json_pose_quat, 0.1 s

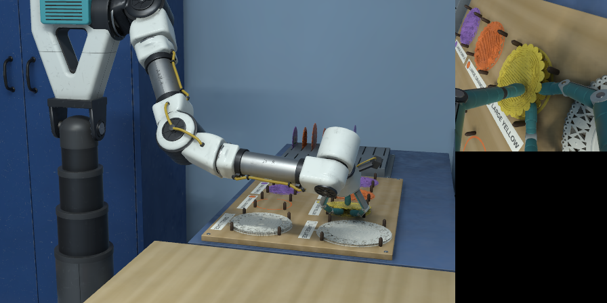R -15 -728 813, 75 0 -66, -66 0 -75, 18, tips 0 -16 200, 14 8 200, -13 8 200. Base. Camera -1578 -878 1300, 94 27 -22, 28 -96 0
{"arm": {"position": [-0.015, -0.728, 0.813], "rotation": [0.289, -0.644, 0.646, -0.290], "gripper": 0.018, "thumb": [0.000, -0.016, 0.200], "index": [0.014, 0.008, 0.200], "middle": [-0.013, 0.008, 0.200]}, "base": [0.000, 0.000, 0.000]}

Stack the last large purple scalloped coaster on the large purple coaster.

{"arm": {"position": [-0.026, -0.728, 0.814], "gripper": 0.019, "thumb": [0.000, -0.016, 0.199]}}
